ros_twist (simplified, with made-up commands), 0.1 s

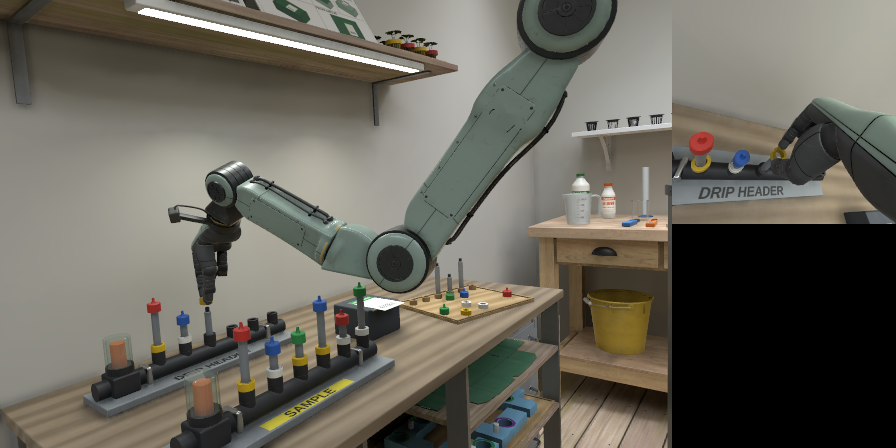R 759 -33 156, 8 4 -100, 75 -66 3, 10, tips 20 35 148, 22 74 150, 8 54 76, -14 52 67. Base. Camera 102 762 378, 40 -91 -10, -92 -40 -6

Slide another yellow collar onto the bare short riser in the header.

twist: {linear: {x: 0.001, y: -0.003, z: -0.029}, angular: {x: 0.00, y: 0.00, z: 0.00}}
gripper: {position: 0.000}
thumb: {thumb_x: 0.000, thumb_y: 0.000, thumb_z: 0.000}
index: {index_x: 0.000, index_y: 0.000, index_z: 0.000}
middle: {middle_x: 0.000, middle_y: 0.000, middle_z: 0.000}
ring: {ring_x: 0.000, ring_y: 0.000, ring_z: 0.000}
cmd_vel: {linear: {x: 0.000, y: 0.000}, angular: {z: 0.00}}
